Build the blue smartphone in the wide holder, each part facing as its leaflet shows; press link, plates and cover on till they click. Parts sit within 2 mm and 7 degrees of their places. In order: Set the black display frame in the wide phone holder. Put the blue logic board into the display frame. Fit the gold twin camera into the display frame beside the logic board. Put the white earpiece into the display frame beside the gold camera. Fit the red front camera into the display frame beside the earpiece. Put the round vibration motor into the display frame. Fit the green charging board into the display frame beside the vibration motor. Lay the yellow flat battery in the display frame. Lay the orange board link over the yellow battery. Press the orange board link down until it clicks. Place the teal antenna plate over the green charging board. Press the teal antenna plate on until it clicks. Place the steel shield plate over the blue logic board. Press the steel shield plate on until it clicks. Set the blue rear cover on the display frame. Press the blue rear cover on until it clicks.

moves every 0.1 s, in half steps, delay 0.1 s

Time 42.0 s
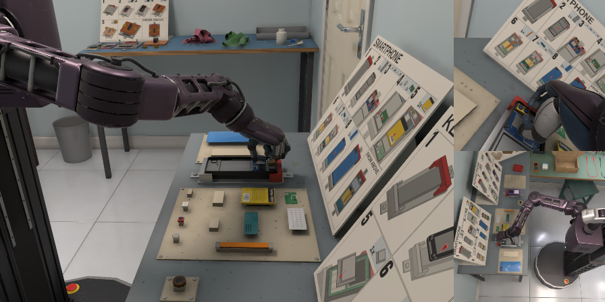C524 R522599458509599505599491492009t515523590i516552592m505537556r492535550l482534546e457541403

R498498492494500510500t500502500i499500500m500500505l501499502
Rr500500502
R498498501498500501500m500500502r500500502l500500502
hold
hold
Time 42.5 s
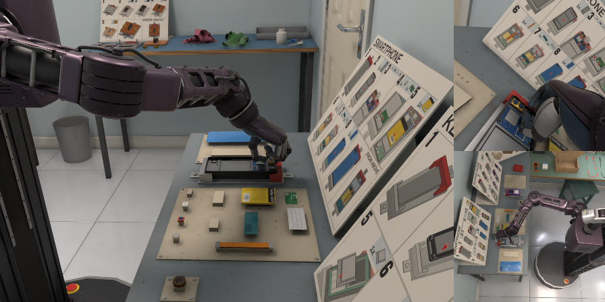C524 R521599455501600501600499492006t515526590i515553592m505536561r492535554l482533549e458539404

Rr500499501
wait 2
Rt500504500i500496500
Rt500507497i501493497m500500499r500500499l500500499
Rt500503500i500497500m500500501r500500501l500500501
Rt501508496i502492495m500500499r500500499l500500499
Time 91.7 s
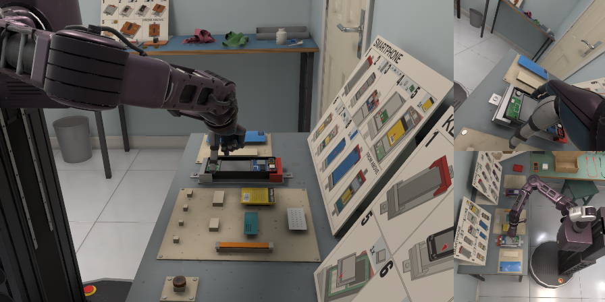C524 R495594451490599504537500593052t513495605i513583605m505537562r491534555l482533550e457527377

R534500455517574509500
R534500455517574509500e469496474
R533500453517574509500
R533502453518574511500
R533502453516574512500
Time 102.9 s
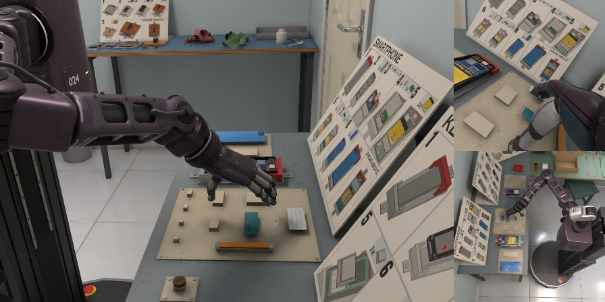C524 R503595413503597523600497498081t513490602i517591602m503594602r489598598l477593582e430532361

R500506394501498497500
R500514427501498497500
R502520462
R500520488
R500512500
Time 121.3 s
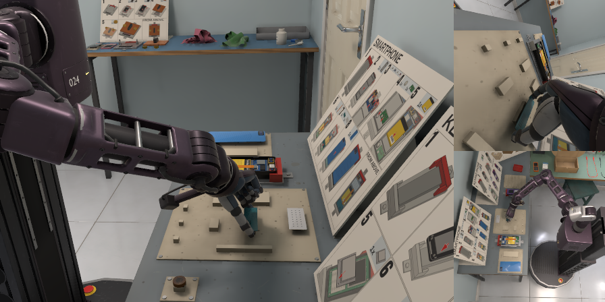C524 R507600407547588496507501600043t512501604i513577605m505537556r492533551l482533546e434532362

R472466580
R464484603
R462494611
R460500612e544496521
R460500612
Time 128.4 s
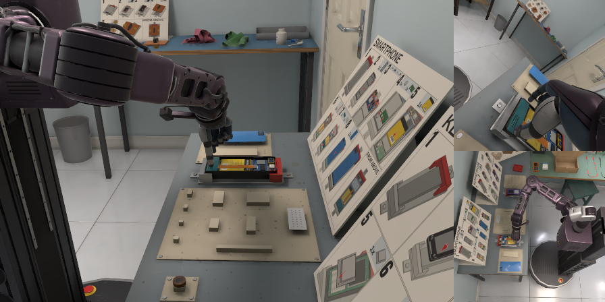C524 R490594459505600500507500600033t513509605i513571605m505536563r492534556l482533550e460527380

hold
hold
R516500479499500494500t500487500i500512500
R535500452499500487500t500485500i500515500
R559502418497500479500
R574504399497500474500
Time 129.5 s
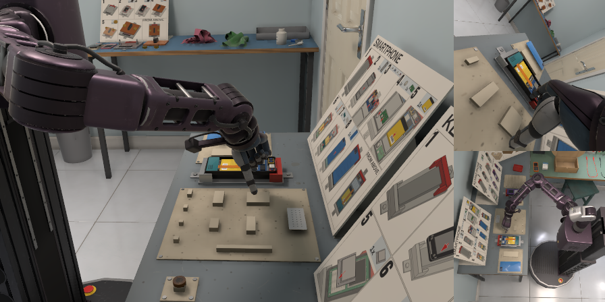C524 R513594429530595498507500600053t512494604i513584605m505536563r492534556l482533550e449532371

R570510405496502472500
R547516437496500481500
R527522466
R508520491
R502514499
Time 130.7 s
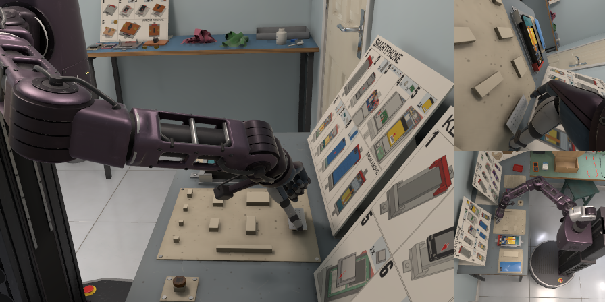C524 R528599409547588496507501600053t512494604i513584605m505536563r492534556l482533550e447540371

R498522504
R498514504
hold
R499502503
hold
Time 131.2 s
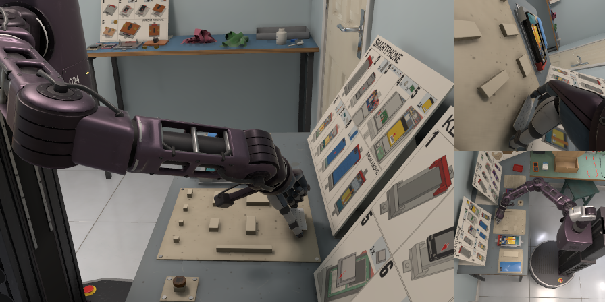C524 R528603409547588496507501600053t512494604i513584605m505536563r492534556l482533550e448542371

hold
R498498501
hold
hold
R498498501
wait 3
Rt500505500i500495500
hold
Rt500505500i500496500
Rt500504500i500496500
Rt500505500i500495500
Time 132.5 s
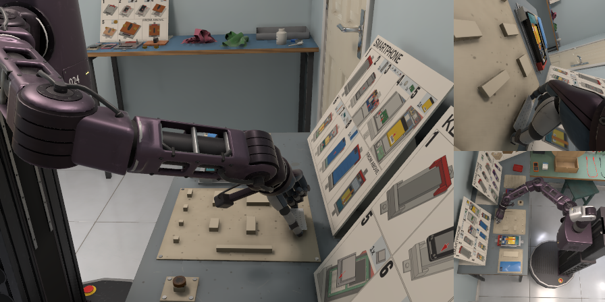C524 R528603409547588496507501600046t512499605i513579605m505536563r492534556l482533550e448542371

Rt500502500i500498500
Rt500506501i500495501m500500498r500500498l500500498
Rm500500497
Rt500507501i500493501r500500497
Rt500507500m500500497l501500498
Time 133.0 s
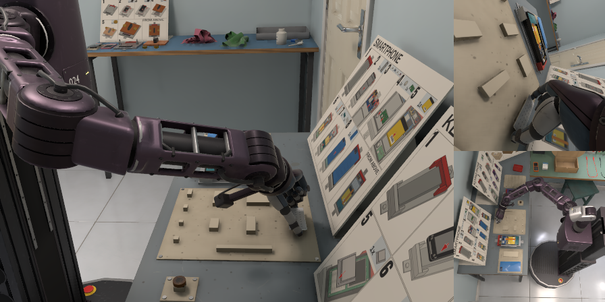C524 R528603409547588496507501600043t513501605i513578606m505537560r492534554l482533549e448542371

Rr500500498
Rm500500497r500500498l500500498
hold
R498492504
R497470506m500501499r500501499l500501499e496476493
R494448517
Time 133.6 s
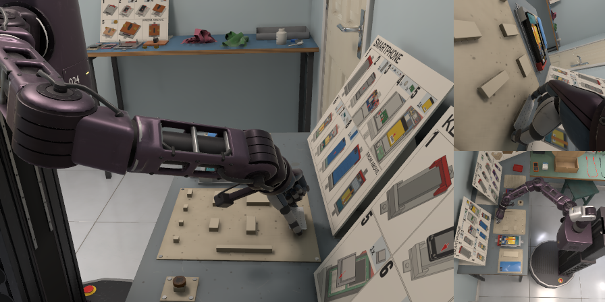C524 R528602409547588496507501600043t513501604i512578606m505537556r492534551l482533546e448542371

R485450555
R474468593
R469488616502500499500
R468494622e533470522
R465498621e543462531
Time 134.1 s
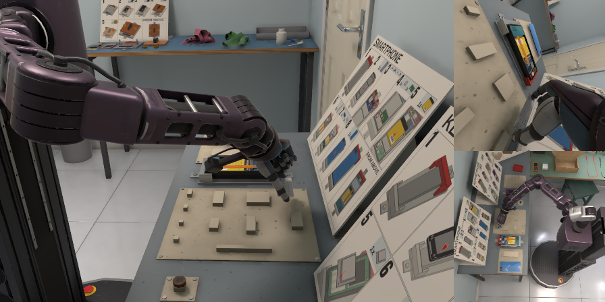C524 R523595426547588496508500600044t513501604i512578606m505537556r492535550l482534546e449534371

R464498619e547468538
R465500616
R471498606
R478502579
R486504552
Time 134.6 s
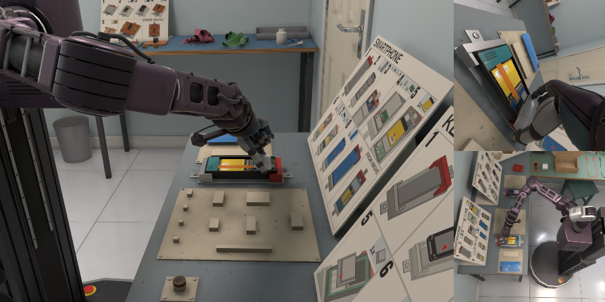C524 R516594452547588496507500600044t513501604i512578606m505537556r492535550l482534546e460530380

R491506526
R495506512
R498504504
hold
hold
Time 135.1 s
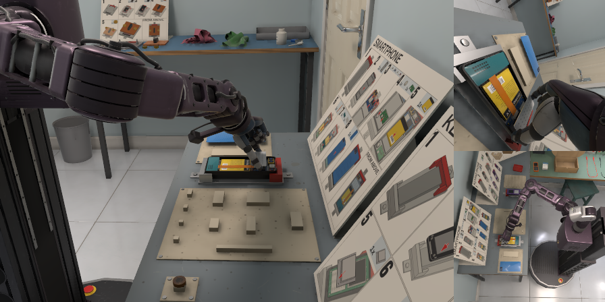C524 R515596457547588497507500600044t513501604i512578606m505537556r492535550l482534546e462533382

hold
hold
R500504500
R500508500501500502500
R500508500
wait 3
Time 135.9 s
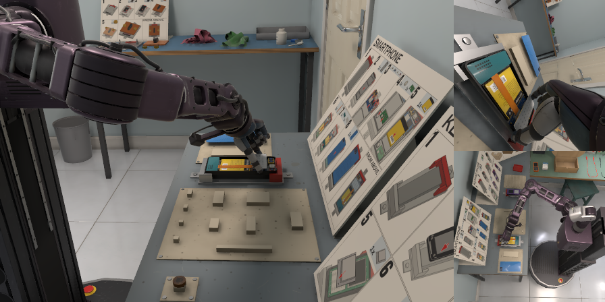C524 R515597457547588497507499600044t512501604i512578606m505537556r492535550l482534546e462533383

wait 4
R499502503
hold
hold
hold
Rt500503500i501497500
R500500500t501500500i500499500
Rt500498500i500502500
Rt500497500i500504500
hold
Rt500498500
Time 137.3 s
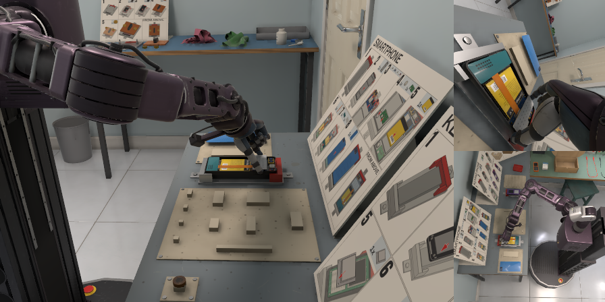C524 R515597457546588497507499600048t512499604i512581605m505537556r492535550l482534546e462533383

Rt500498500m500499502r500500502l500500501
Rm500499504r500499503
Rm500500505r500499504l500500502
Rm500500504
R499496503
R499490503r500500501l501499503
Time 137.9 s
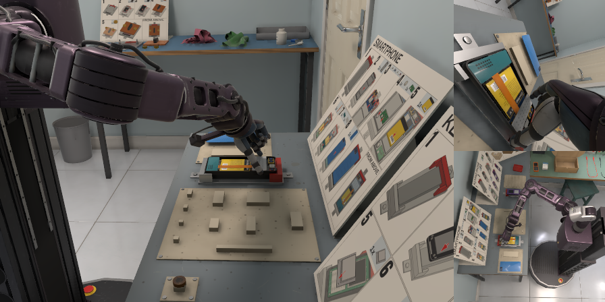C524 R515597457547588497507499600051t512496604i512582605m505537561r492534555l482534548e462533383

R498488504m500500501
hold
hold
hold
R500498500500500512500t500507500i500494500
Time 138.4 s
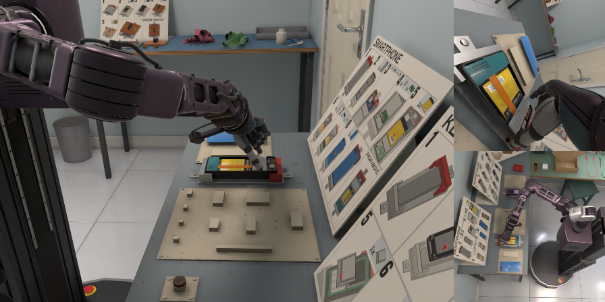C524 R515596457546588497507499600051t512496604i512582605m505537562r492534555l483533550e462533383

R503498501500500525500t500513500i500488500
R505496502502500531500t500512500i500488500
R504496502504500535500t501507500i501494500
R504496502504500535500t502523497i502478497m500500498r500501498l500500498
R502498503502500536500t501508500i501492500m500500499r499500500l500500499
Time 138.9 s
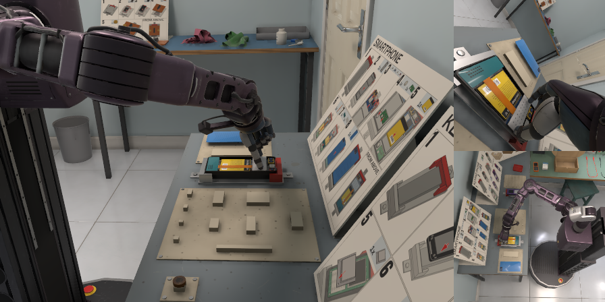C524 R515596457527596498508500600030t513510604i513569605m505537562r492534555l483533550e465529386

R502498503503500533500t500496500i500504500m500500501r500500501l500499500e514514520
R502498503503500530500t499489501i499511501m500500501r500500501l500500501
R501502502502500520500i499507500
R498508501
R498510501
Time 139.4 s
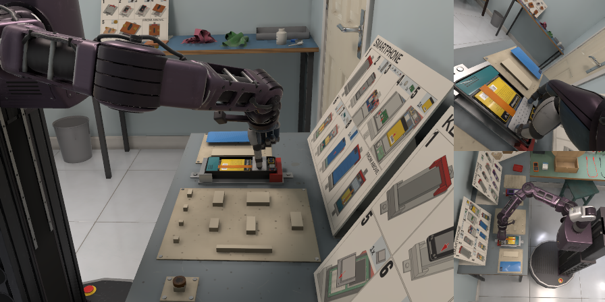C524 R515596457505600500507499600029t513511604i513568605m505537562r492534555l482533550e468532390

R498512501500500500500
R498516501
R498522501
R498526501
R498528501
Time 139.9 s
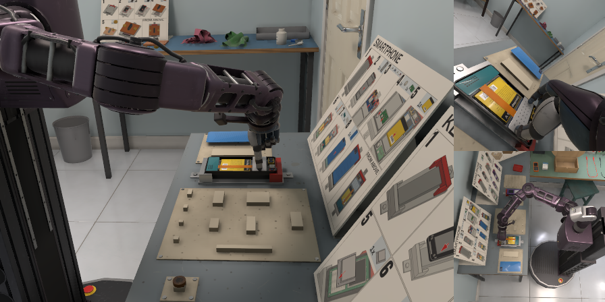C524 R515597457505600501507499600030t512509604i512567605m505537562r492534555l482533550e468533391

R500528500i501502501
R499528498i501503501
Rt501502501
Ri501504501
R499522498t501502501
R497514499
R498504501i501504500
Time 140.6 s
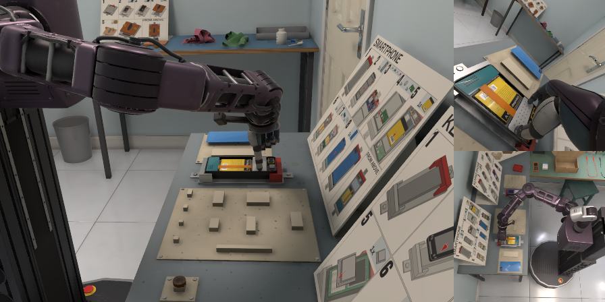C524 R515596457505600500508499600030t512510605i513567606m505537562r492534555l482533550e468534391

R498496501t502502500i501504500
R498488501t501501500e498488497
R498482501t501502500i500501500e497484495
R498484501t500508499i500491499m500500499r500500499l500500499
Rt499499500i499498500m500500501r499500500l500499500
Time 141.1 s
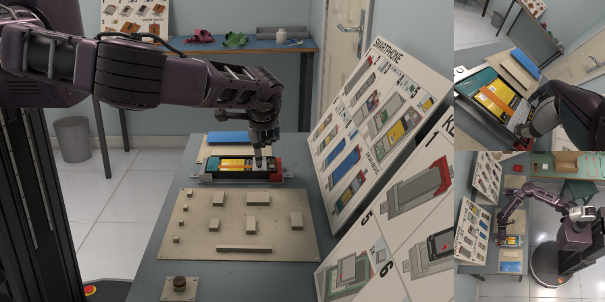C524 R515594457505600500507499600029t513512605i513571606m505537562r492534555l482533550e468532390

Ri499500500m500500501r500500501
Rt499495500r500500501l500500501
hold
R494500515500500496500t500488500i500511500
R489500538499500489500t500481499i500519499m500500499
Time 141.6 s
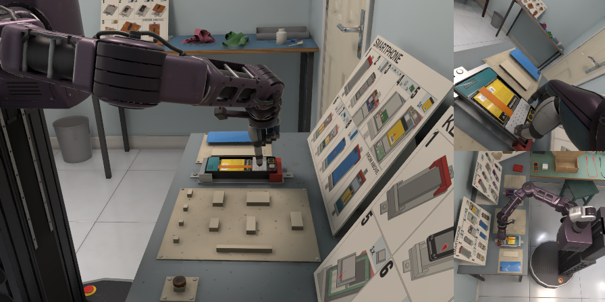C524 R515594457505600500507499600030t512510605i512569606m505537563r492534556l482533550e468531390

R480500571496500481500
R475502602496500472500e532456553
R470502621495500466500
R465502628496498465500
R460504628496496465500
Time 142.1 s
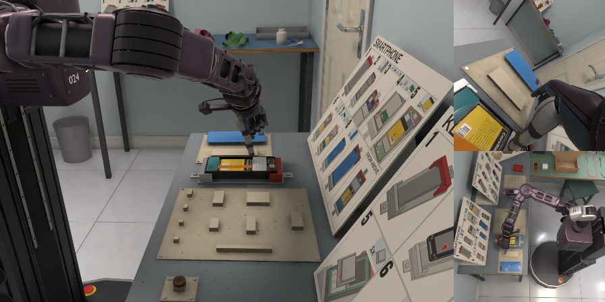C524 R511594476524597497508501600058t512491604i512587604m505537562r492534556l482533551e473524399

R463504629498498464500
R469504623498500464500
R476508608498502469500
R480512583498500476500
R489520545
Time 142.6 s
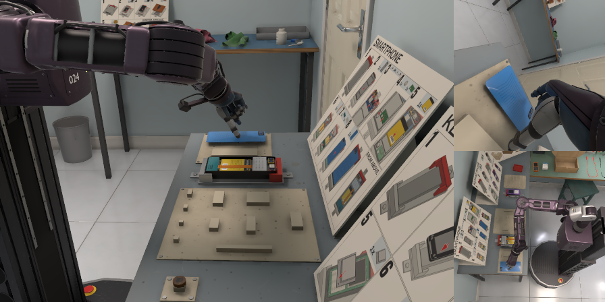C524 R505596504548588495506502600058t512491604i512587604m505537562r492534556l482533551e479532418

R495520516501500493500
R498516501
R500510500
hold
hold
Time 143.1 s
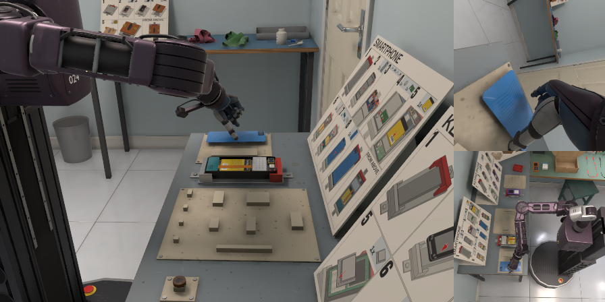C524 R504599507552586495507502600058t512491604i512587604m505537562r492534556l482533551e480538423

hold
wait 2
R497510499
R497520499
R496522498
R497514499
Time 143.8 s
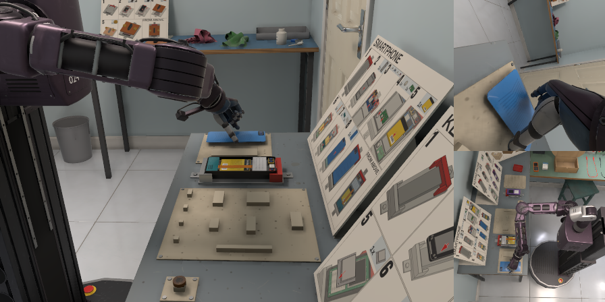C524 R504602507552586495507502600058t512491604i512587604m505537562r492534556l482533551e479540423

hold
R500502500
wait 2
Rt500508501i500495501
hold
Ri500494500
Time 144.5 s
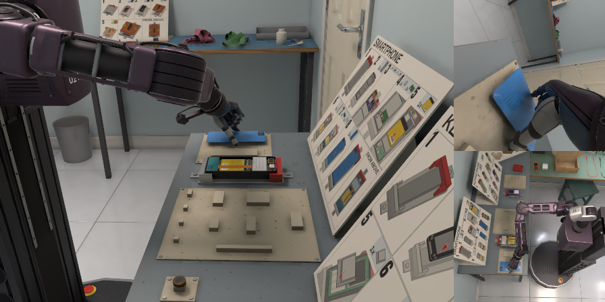C524 R504603507552586495507502600055t513493604i512586605m505537562r492534556l482533551e479542423

Rt500504500i500495500
Rt500501500i500499500
Rt500505501i500496501r500500499l500500499
Rt500507501i500493502m500500497r500500497l501500498
Rt500508500i500492501
